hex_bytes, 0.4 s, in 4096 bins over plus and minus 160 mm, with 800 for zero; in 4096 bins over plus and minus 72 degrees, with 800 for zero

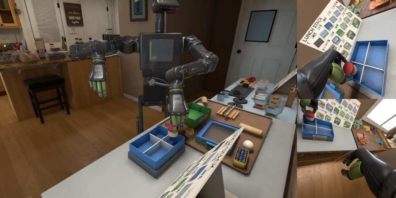R -219 293 742, -1 100 7, 12 7 -99, 17, tips 15 31 125, 24 63 125, 6 63 125, -10 41 66, -21 39 60. L 106 381 581, 0 100 -1, -4 1 100, 24, tips 15 -20 124, 15 -73 125, 6 -45 63, -10 -43 56, -22 -42 50. Base. Camera 512, 0 40 92, 100 0 0

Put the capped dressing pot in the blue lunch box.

800800800800800800D278008008008008008008008008008008008008008008007ED7EC9017FE80C801E6E800800800800800800800800800800800800800800800800800800
